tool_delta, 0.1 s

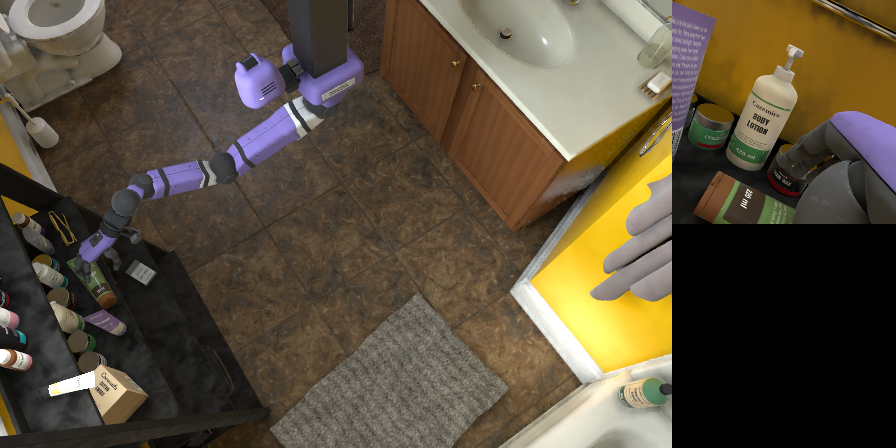R -694 1514 475, -11 91 -41, -78 -33 -52, 68, tips 15 6 122, 21 89 123, 4 89 123, -12 89 120, -28 90 104. Base. Camera 1605, -1 92 38, 100 1 0

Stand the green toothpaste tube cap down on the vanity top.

R497517533508500507501t500500500i500500500m500500500r500500500l500500500 B500500500
